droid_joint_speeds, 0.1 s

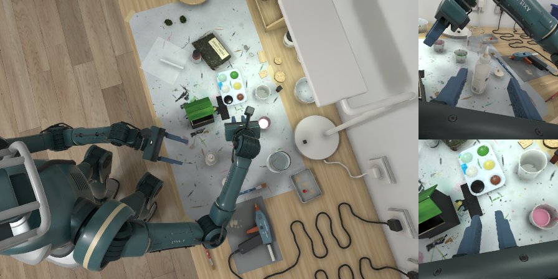R joints 28 49 -7 93 -114 82 -22, 543 -376 851, 49 30 -82, 53 -85 0, 22. L joints 25 -8 -56 104 33 -50 168, 346 -259 893, 22 -93 -28, -97 -23 0, 63. Torso joints 301. Camera 287 -392 1928, 13 7 -99, 46 -89 0

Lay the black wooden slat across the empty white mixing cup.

[0.02, -0.15, -0.20, -0.04, 0.02, -0.07, -0.29, 0.80, 0.00, 0.00, 0.00, 0.00, -0.01, 0.00, 0.00, 0.43, 0.000]
